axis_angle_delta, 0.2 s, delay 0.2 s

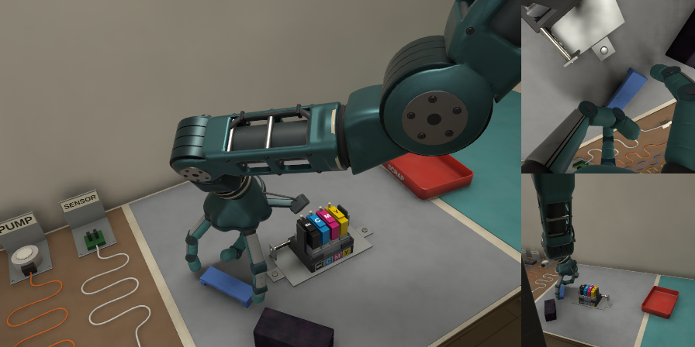R 287 346 28, -12 10 -99, -72 68 16, 95, tips 0 29 106, 60 35 152, -59 34 153. Base. Camera -177 354 541, 80 -10 -59, -17 -98 -7

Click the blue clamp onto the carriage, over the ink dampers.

position: 0.0 0.0 -1.6; rotation: 0.68 -0.72 0.14 0.1; gripper: 9.5; thumb: 0.0 0.0 -0.1; index: 0.0 0.0 0.0; middle: -0.1 0.0 0.0
base: 0.0 0.0 0.0
